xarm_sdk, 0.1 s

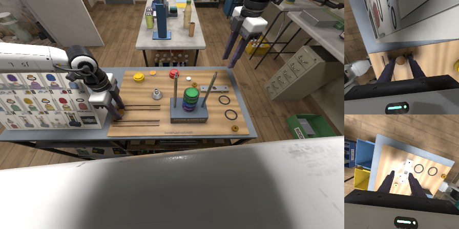R 568 -302 162, 0 0 -100, -100 -8 0, 50. L 439 206 28, 0 0 -100, 99 -10 0, 49. Base. Head -6 60. Camera 136 -7 485, 49 -5 -87, -10 -99 0
right.set_servo_cartesian([568.4, -301.7, 161.8, 179.9, 0.0, -85.3])
right.set_gripper_position(334)
left.set_servo_cartesian([439.4, 206.3, 28.3, 180.0, 0.0, 84.3])
left.set_gripper_position(328)
base.move(0.0, 0.0, 0.0)
head.move(-5.8, 60.2)

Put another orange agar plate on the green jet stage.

right.set_servo_cartesian([568.3, -301.9, 161.7, 179.9, 0.0, -85.3])
left.set_servo_cartesian([437.4, 206.5, 30.3, 179.9, 0.0, 84.2])
base.move(0.0, 0.1, 0.0)
